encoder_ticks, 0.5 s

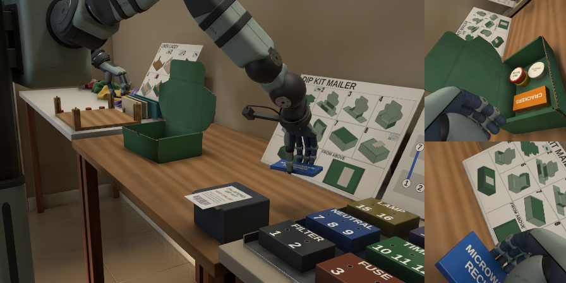R joints 156 66 -34 87 -11 -26 -85, 402 -546 913, 1 -1 -100, 93 36 1, 52, tips 13 5 104, 18 70 106, 3 70 105, -11 69 102. L joints 53 97 118 134 38 -9 -104, 356 256 982, 8 -10 -99, -57 81 -13, 20, tips 13 -23 104, 17 -55 105, 3 -56 106, -11 -56 102. Torso joints 784. Base. Camera -296 -1170 1198, 58 78 -25, 80 -60 0
3819,2803,1663,3037,1920,1751,1084,52,13,5,104,18,70,106,3,70,105,-11,69,102,2648,3150,3393,3578,2476,1949,864,20,13,-23,104,17,-55,105,3,-56,106,-11,-56,102,784,0,0,2048

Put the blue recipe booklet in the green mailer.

3766,2658,1705,3270,1860,1867,1065,38,12,26,102,18,57,104,3,63,104,-10,66,102,2648,3151,3393,3579,2476,1948,864,20,13,-23,105,17,-55,105,3,-56,106,-11,-56,102,784,0,0,2048
